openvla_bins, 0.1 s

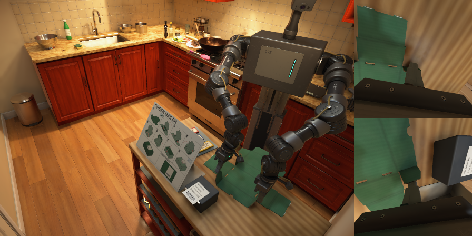R 210 270 1116, -30 88 38, -62 12 -77, 0. L 379 371 984, -8 88 46, -68 29 -67, 0. Base. Camera 924, 3 -81 -58

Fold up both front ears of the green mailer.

132 131 125 125 130 125 1 123 126 132 131 126 131 0 128 128 128
